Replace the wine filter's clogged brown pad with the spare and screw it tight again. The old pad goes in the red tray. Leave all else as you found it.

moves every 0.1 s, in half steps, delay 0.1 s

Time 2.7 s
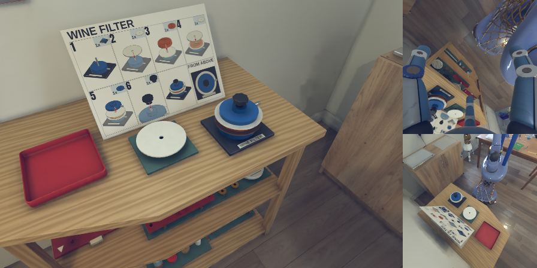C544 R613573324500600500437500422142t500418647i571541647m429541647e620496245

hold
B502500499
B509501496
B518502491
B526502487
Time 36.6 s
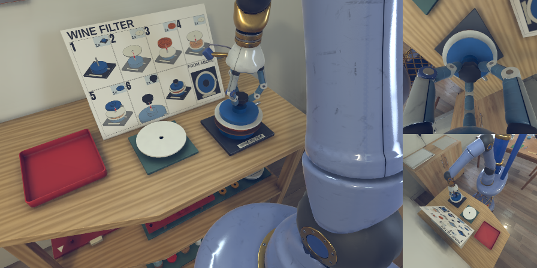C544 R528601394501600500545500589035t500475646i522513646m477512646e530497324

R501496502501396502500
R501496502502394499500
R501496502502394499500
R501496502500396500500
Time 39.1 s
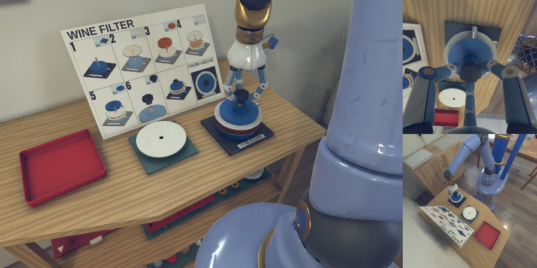C544 R528599395500600501512501401035t500475646i523513646m478513646e545496325

R499482496
R496468493
R491470486500504500500t500515494i480489490m519488490
R489482478498512501500
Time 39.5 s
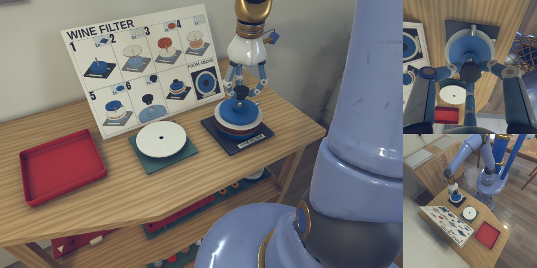C544 R527594393500600501511501401035t500475646i523513646m478513646e544494322

R489494478498538501500
R490500480500564500500
R485506473500578500500
R477510461498582501500
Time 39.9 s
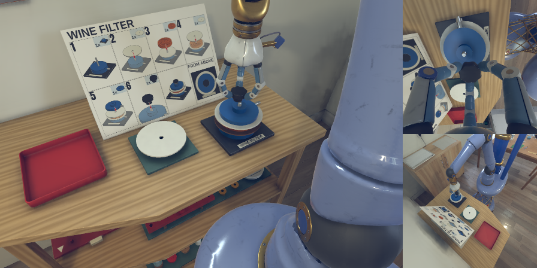C544 R524594388500600501469501405035t500475646i522513646m478513646e543493318

R473512454498586501500
R472514452498590501500
R474514450500592500500
R474514450500592500500
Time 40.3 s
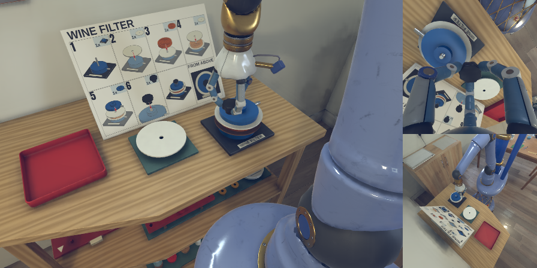C544 R519597379500600500422500437035t500475646i522513646m478513646e541492313

R475514453498592501500
R476512457498592501500
R478514463498592501500
R482516468499588503500
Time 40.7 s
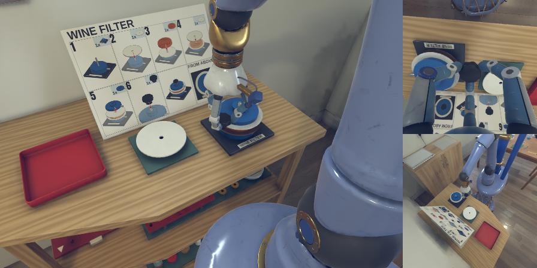C544 R513600368500600500401500511035t500475646i522513646m478513646e540490307

R485524471501566502500
R485534473500540500500
R489550478498518501500
R491562486
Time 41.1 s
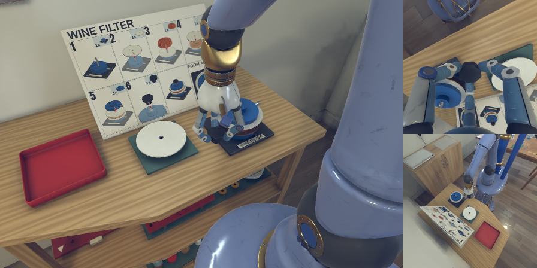C544 R510608362500600500410500544035t500475646i522513646m478513646e538491309

R496568493
R497568497
R500558500
R500542500t500511496i485491493m515491493
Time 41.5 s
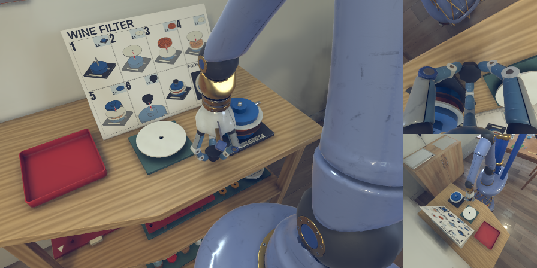C544 R509621361500600499410500544035t500475646i522513646m478513646e535493317

R502520499t500504499i495497498m505497498
R500506500t500499500i501500500m499500500
R500500500502498499500t500499500i501501500m499501500
Rt500498500i501501500m499501500
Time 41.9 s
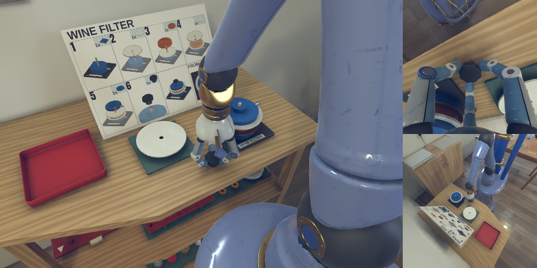C544 R509625361500600500410500543039t500473646i524514646m476514646e533495322

Rt500498500i501501500m498501500
Rt500495500i504502500m496502500
Rt500495500i504503500m496502500
R500498500i503502500
R500482500
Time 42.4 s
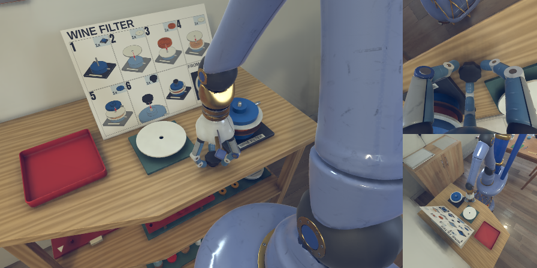C544 R509625361500600500410500543048t500468647i528516646m473516646e533495322

R500462500t500498500i502501500m498501500
R503436503t500496500i504502500m496502500
R507418508t500496500
R514418525
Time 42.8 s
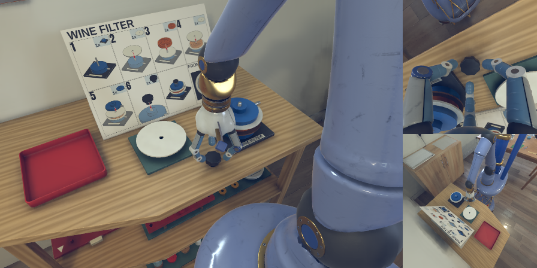C544 R510615362500600501410500543055t500465647i531518646m470517646e537491311

R525430545
R536450568
R545464584498502501500
R550472591
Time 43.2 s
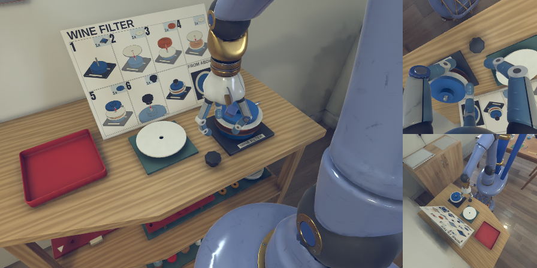C544 R514602371500600500410500543058t500463647i532518646m468518646e539491310

R550476587
R543480577
R534488563
R523502539
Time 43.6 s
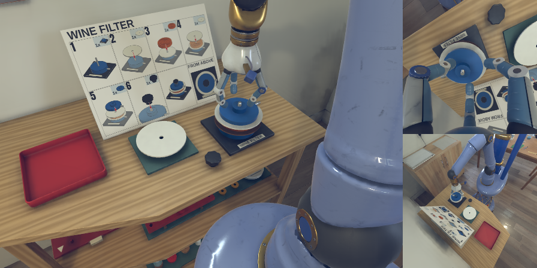C544 R526597391499600499410500544058t500463647i532518646m468518646e540495322

R510516520502502499500
R502514508
R501506502
hold
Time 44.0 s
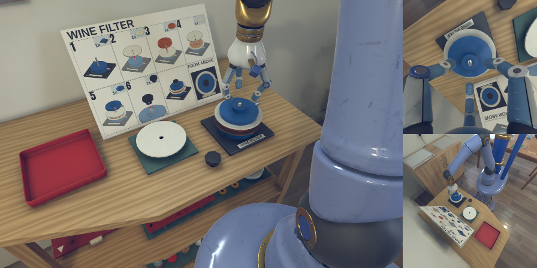C544 R528599395500600500410500544058t500463647i532518646m468518646e540496325

hold
R499518498e507502508
R499534498
R502540499
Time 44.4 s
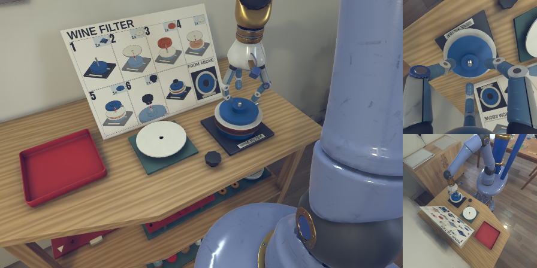C544 R528601394500600500410500544058t500463647i532518646m468518646e541496327

R499536498t500503500i498499500m502499500
R499524498t500508500i493496500m507496500
R500510500t500512500i490494500m510495500
Rt500512500i490494500m510495500
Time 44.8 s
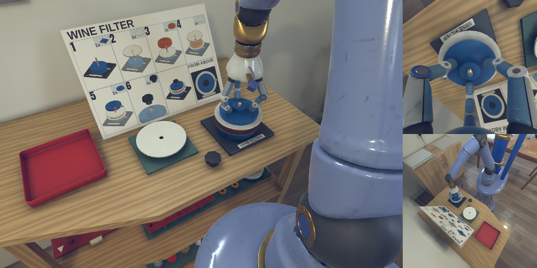C544 R528608394500600500410500544049t500468647i529516646m472516646e541498329

Ri490494500m510495500
Rt500499500i499500500m504498500
Rt500504498i496498498m503498498
Rt500511496i489494495m510494495
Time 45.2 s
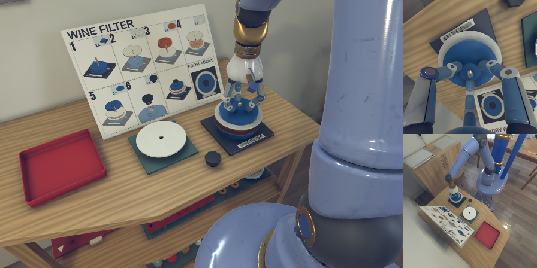C544 R528608394500600500410500544036t500474647i523513647m478513647e541497329

Rt500513495i485492493m513492493
R500496500
R500480500i487492494
R500460500
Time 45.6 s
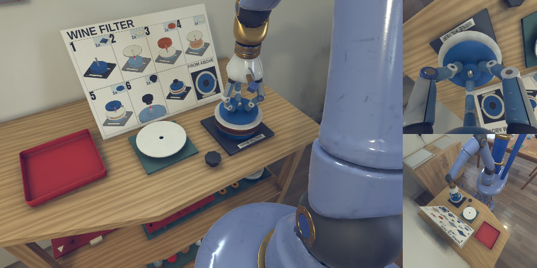C544 R528607394500600500410500544033t500477646i522513646m479512646e541497328

R501442502
R503434503i486491494m514492494
R509446516t500513495i484490493m516491493
R515468533t500515494i482489491m517490491
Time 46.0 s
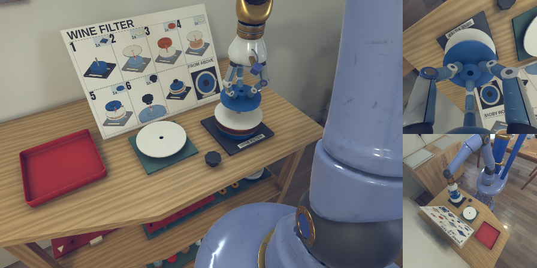C544 R529594396500600500410499544033t500477646i522512646m479513646e542495324

R524494557i481489491m518489491
R534510575
R540518588
R542520592
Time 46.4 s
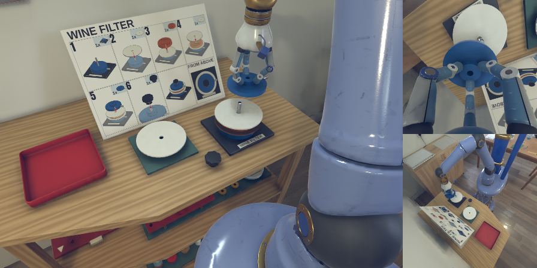C544 R536595411500600499410500544032t500477646i521512646m479512646e543501336

R542522594
R543524591
R537532578
R529544564
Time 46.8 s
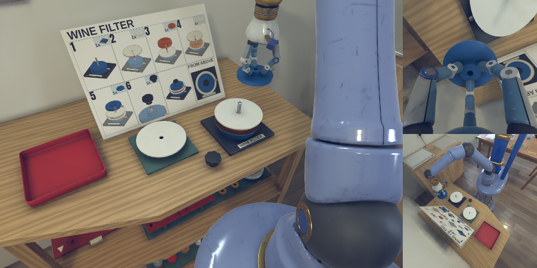C544 R545601430500600499410500544032t500477646i521512646m479512646e546514352

R518556543
R510566524
R506570511
R501570504
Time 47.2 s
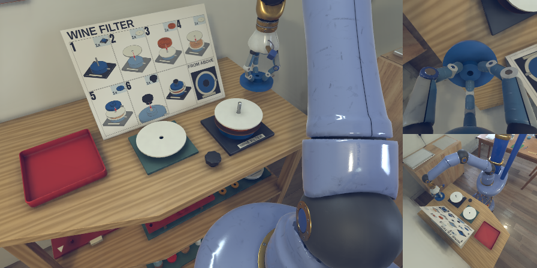C544 R548615436500600499410500544032t500477646i521512646m479512646e547524360

R500558500
R499544498t500511495i486492493m514492493
R499522498502498499500t500504498i495497498m505497498
Rt500499500i501500500m499500500
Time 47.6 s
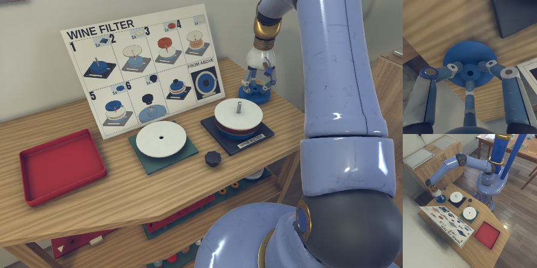C544 R548624436500600500410500544033t500477646i522512646m479512646e547527362

Rt500499500i501501500m499501500
R500500500t500499500i501501500m499501500
Rt500498500i502501500m499501500
Rt500494500i505503500m495503500
Rt500493500i505503500m494503500
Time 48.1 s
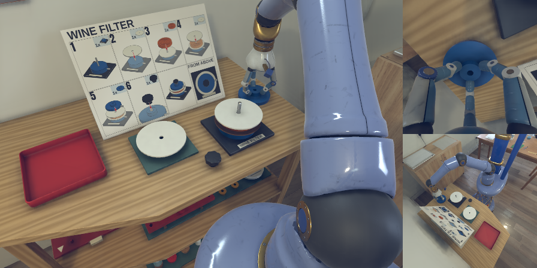C544 R548625436500600500410500543038t500474647i524514647m477514646e547527362

R500498500m496502500
R500486500
R500468500t500499500
R499450498t500494500i505503500m495503500
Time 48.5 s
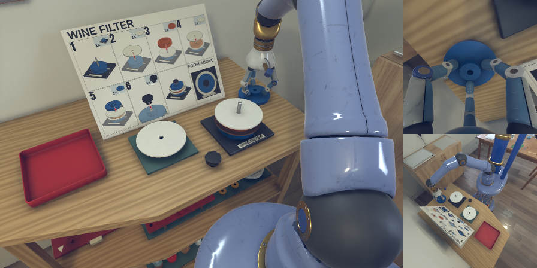C544 R548623436500600500410500543050t500467647i529516647m472516647e547525361

R499442498t500488500i510506500m490506500
R495440491t500484500i514508500m486508500
R492442482t500483500i515509500m484509500
R486450469t500483500i516509500m484509500
